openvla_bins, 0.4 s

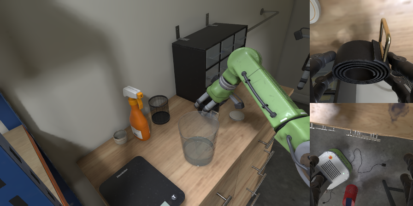R 504 -84 613, 2 80 60, 59 -49 64, 126, tips 18 -74 147, 18 74 147, -18 74 147, -18 -74 147. L 212 8 741, -15 48 86, -83 41 -37, 74, tips 19 44 146, 18 -47 147, -18 -47 147, -18 43 146. Camera 535, -14 -81 -57

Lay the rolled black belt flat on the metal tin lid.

128 128 128 128 128 128 255 128 128 128 128 128 128 128 128 128 128 128 128 184 123 122 133 158 149 120 128 128 128 128 128 128 128 128 128 128 128 128
